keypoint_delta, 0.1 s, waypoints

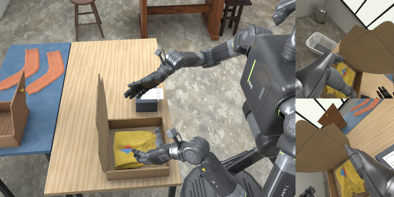R -24 860 810, -25 37 -89, -80 43 41, 28, tips 55 104 74, 27 140 101, 4 153 102, -18 145 97, -40 123 85. L -7 860 595, -39 37 84, 73 -44 53, 96, tips 16 13 123, 21 -106 124, 4 -106 125, -13 -108 121, -28 -104 102. Base. Camera 1088, 0 73 69, 100 0 0

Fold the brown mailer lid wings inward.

R500499500506499497495505503t517479512i498493506m500493506r500497503l501500501 L501500500499501500500502500t500500500i500500500m500499500r500500500l500500500 B500500500
